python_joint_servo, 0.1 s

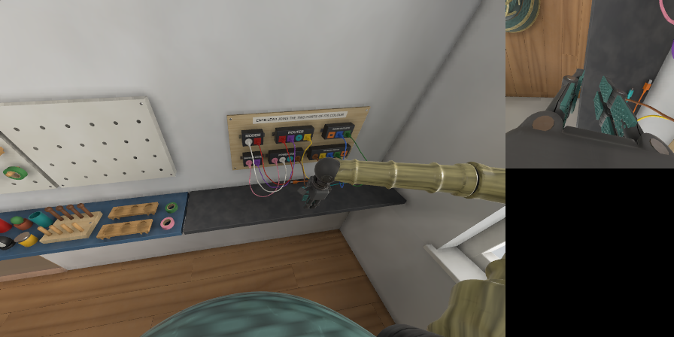R joints 109 71 60 132 -104 -72 -22, 576 -323 834, 19 0 -98, 98 -11 19, 29. Torso joints 579. Base. Camera 134 -12 1437, 76 -10 -65, -13 -99 0
arm.servo_j([1.895, 1.245, 1.048, 2.299, -1.814, -1.253, -0.377])
arm.gripper.move(0.029)
torso.move(0.579)
base.move(0.000, 0.000, 0.000)

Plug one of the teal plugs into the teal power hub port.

arm.servo_j([1.869, 1.261, 1.011, 2.236, -1.857, -1.174, -0.557])
arm.gripper.move(0.033)
